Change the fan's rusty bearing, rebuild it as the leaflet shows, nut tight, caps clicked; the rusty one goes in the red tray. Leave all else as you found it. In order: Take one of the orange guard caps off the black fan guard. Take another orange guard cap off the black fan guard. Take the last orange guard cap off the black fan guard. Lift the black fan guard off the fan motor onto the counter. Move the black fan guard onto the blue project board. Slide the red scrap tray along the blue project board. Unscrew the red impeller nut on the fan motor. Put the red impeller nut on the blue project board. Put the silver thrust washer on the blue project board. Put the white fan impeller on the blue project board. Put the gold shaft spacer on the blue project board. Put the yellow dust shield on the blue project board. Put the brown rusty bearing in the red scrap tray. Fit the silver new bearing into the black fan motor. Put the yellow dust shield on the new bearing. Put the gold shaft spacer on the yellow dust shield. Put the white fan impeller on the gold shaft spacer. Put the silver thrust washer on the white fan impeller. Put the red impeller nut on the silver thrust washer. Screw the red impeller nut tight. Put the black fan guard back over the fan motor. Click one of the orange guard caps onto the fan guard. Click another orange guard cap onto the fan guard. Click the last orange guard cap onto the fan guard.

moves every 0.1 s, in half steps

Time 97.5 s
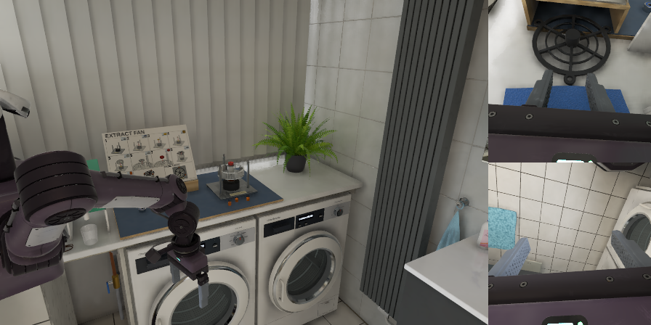C520 R466649417500600500430500572110e433547357 L298669598577550539545500411044e262575524

L500498497
hold
R500502497
L504502498500500500483
L518514503
L527524507500500497500
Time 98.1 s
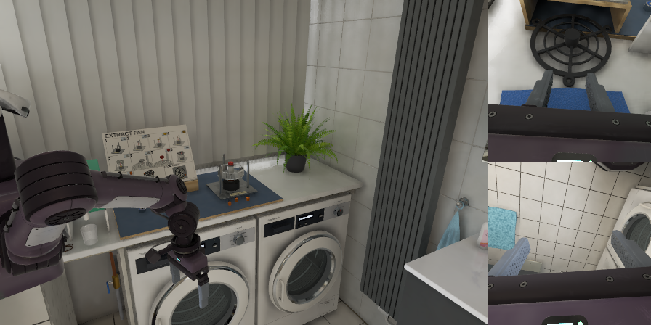C520 R466649417500600500430500572110e433546357 L301671599577550539545500411044e262576525

L525526506501500496500
L518522506502500497500
L512520504502500497500
L509518501503500495500
L509516501503500495500
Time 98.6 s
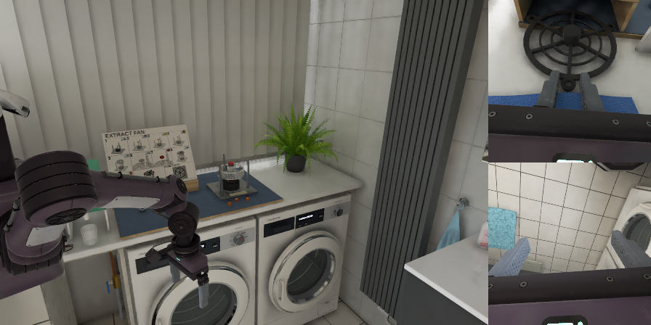C520 R466649417500600500430500572110e433546357 L305677601579546540545500411027e264584530

L507514500503500495500
hold
L501500498
hold
hold
L510500503
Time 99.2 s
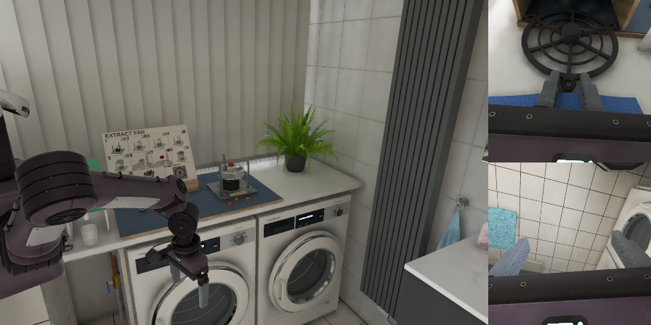C520 R466649417500600500430500572110e433546357 L306679601580544540545500411027e265587531

L520500510
L525500513
L526498511
L526498511
L525496510
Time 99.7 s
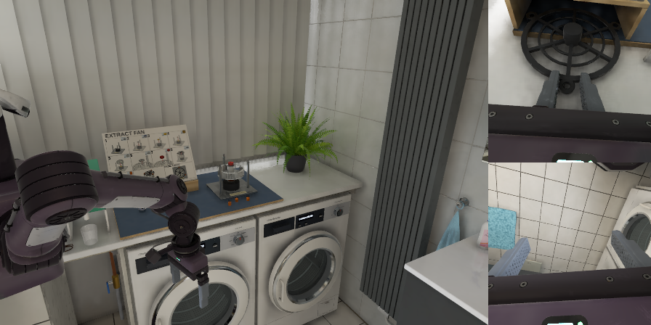C520 R466649417500600500430500572110e433546357 L312680605580544540545500411027e265588532

L525496510501500498500
L522496511502500497500
L521494512502500497500
L519494508501498496500
L508492503502494494500
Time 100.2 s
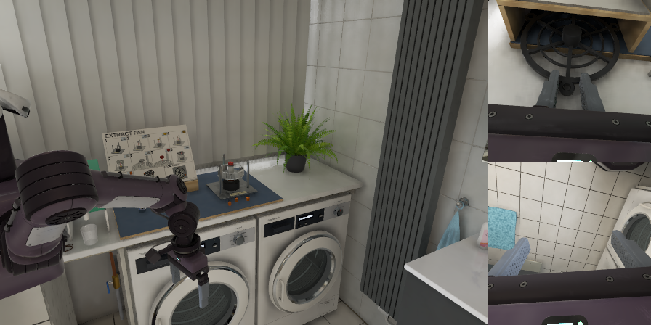C520 R466649417500600500430500572110e433546357 L319679608581541541546499411027e266589533

L498494499503490495500
L495496497
hold
hold
hold
